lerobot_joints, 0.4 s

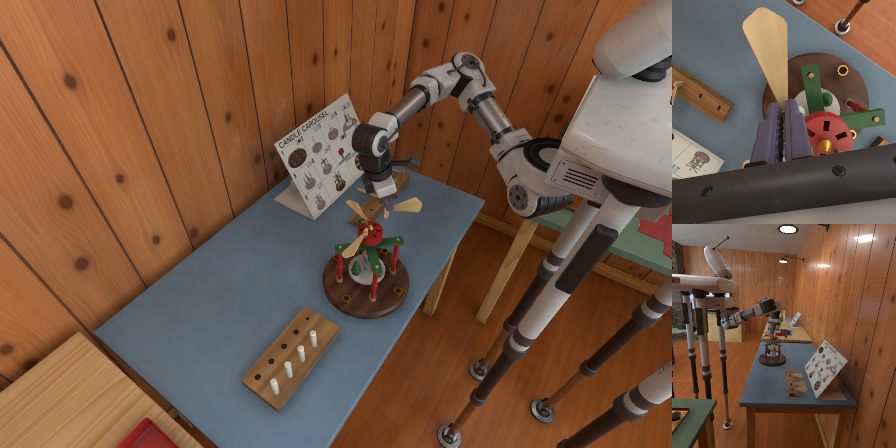R joints 35 112 -84 122 -58 98 40, 548 137 288, -18 -25 -95, -72 69 -4, 5. Torso joints 670. Base. Camera 228 832 990, 40 -57 -72, -81 -58 0
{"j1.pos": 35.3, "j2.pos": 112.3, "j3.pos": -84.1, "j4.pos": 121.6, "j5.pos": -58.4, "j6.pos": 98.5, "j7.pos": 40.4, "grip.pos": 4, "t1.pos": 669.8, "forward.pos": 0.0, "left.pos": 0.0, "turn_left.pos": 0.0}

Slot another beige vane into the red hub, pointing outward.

{"j1.pos": 28.4, "j2.pos": 111.4, "j3.pos": -84.3, "j4.pos": 116.4, "j5.pos": -54.2, "j6.pos": 97.4, "j7.pos": 58.5, "grip.pos": 0, "t1.pos": 670.1, "forward.pos": 0.0, "left.pos": 0.1, "turn_left.pos": 0.0}
